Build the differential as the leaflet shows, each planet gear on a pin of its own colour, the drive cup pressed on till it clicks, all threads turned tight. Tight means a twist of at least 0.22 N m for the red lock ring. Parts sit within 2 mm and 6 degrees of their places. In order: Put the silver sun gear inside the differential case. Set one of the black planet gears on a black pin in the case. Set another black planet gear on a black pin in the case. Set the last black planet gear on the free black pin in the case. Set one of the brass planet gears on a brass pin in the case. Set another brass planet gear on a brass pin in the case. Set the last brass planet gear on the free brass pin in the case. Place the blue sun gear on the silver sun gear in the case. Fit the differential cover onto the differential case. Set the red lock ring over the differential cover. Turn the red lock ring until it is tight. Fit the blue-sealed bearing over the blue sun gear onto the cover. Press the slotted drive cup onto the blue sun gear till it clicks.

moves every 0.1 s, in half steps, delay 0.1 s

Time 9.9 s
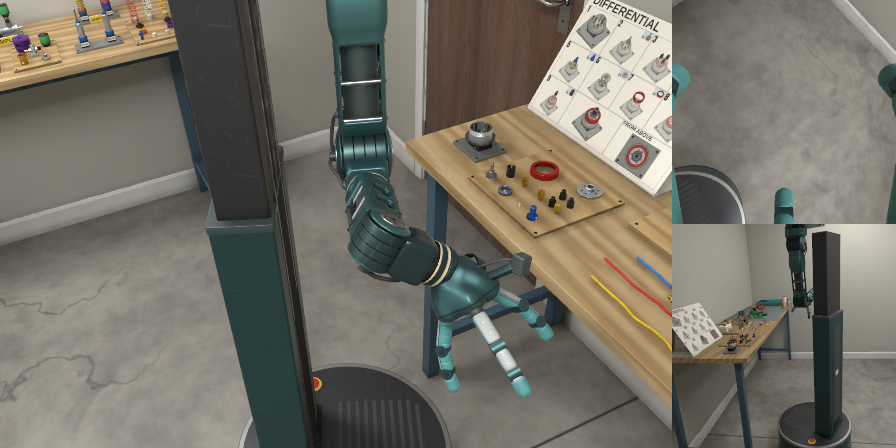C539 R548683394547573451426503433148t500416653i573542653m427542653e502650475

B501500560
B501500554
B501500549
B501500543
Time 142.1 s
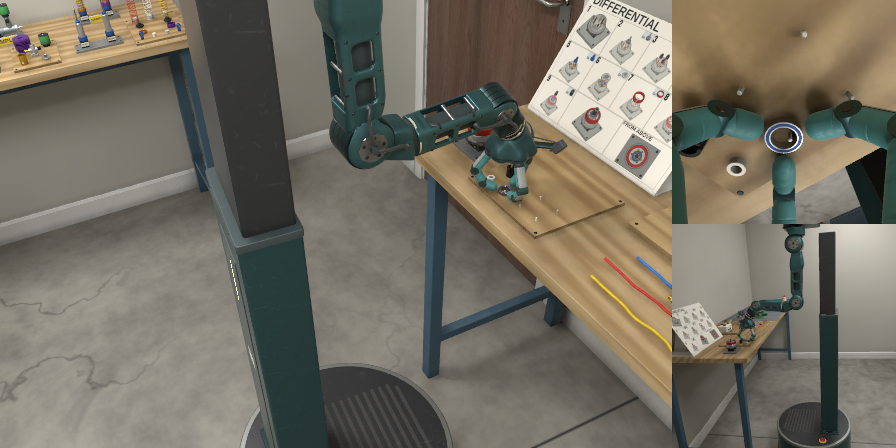C539 R574712528500600500428500431033t500476636i522513636m479512636e501651489

Rt500503500i496498500m504498500
Rt500503500i496498500m504498500
Rt500501500i496498500m501500500
Rt500500499i499499499m502499499
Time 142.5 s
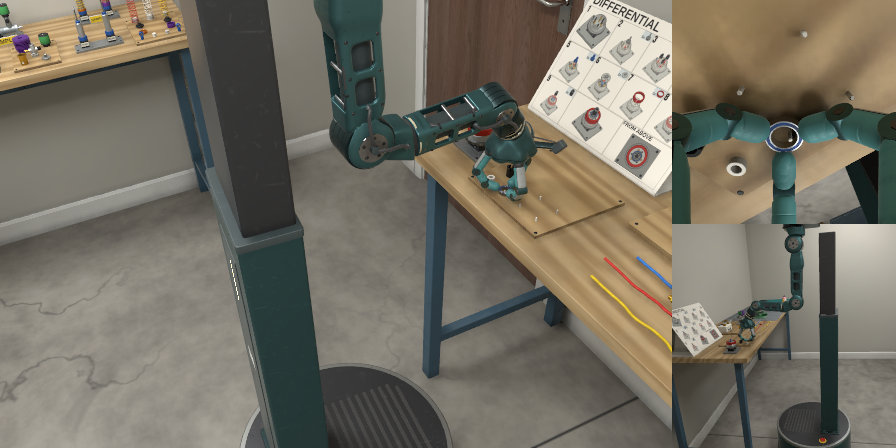C539 R574712528500600500428500431024t500480637i518510637m482510637e501651489

Rt500502498i496498497m505497497
Rt500502498
Rt500503498
R500496500i495497497m505497497
R500488500
R500478500
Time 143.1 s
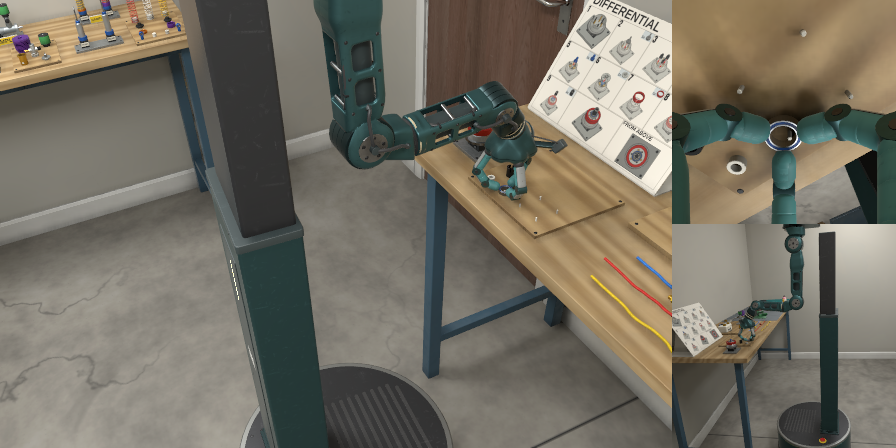C539 R574712528500600500428500431023t500480636i517510636m483510636e501651489

R500470502
R498468518500492500500
R496468538500484500500
R494466562500480502500
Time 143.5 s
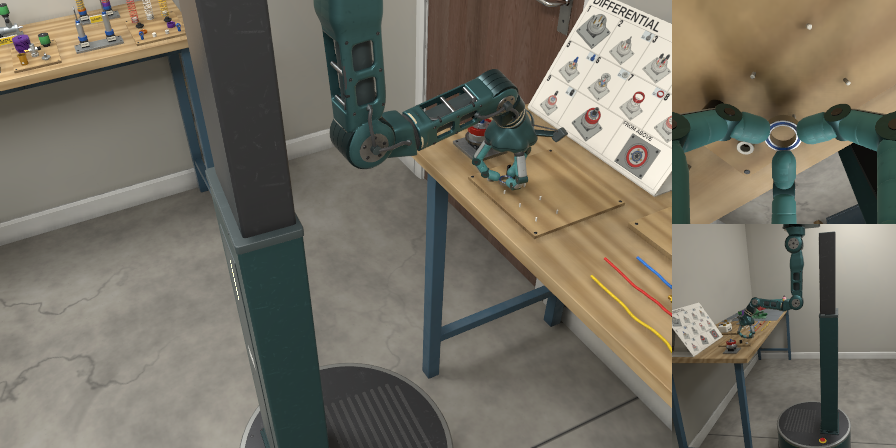C539 R574706530500600500430500428023t500480636i517510636m483510636e502651489

R492464580500480502500
R489466590500480500500
R489468592500480500500
R489470594502480500500
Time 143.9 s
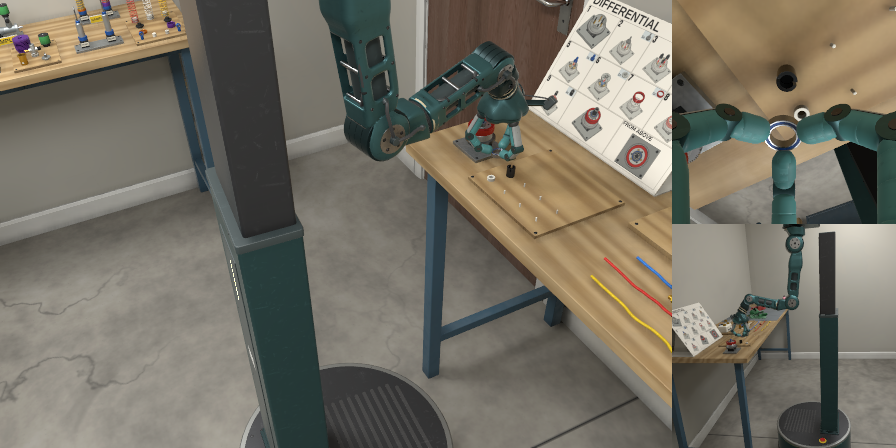C539 R572699547500600499441500419023t500480636i517510636m483510636e508650493

R489472594502478500500
R489478588500478500500
R490482580500480502500t500504498m505496496
R492490564502480502500m505496496
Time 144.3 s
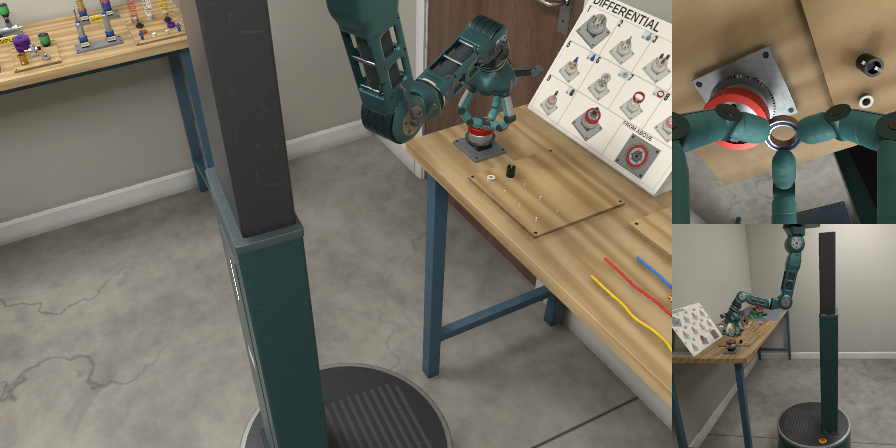C539 R570693566500600499455499411023t500480636i517510636m483510636e515648503

R494496548502480500500m505496496
R496500526502486500500m505496497
Ri495496497m506496497
hold
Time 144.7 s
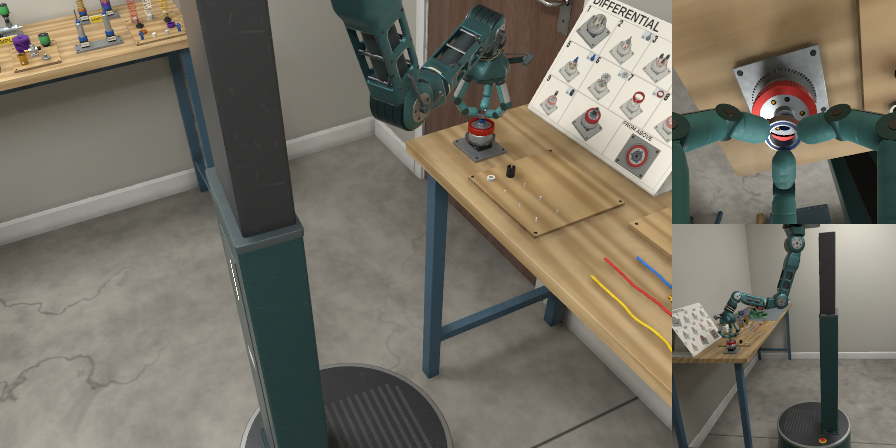C539 R568693574500600500465500406023t500480636i517510636m483510636e519646509

Ri495496497m506495496
Ri495496497m506495496
R500504500i495496497m506495496
R500510498i495496497m506495496
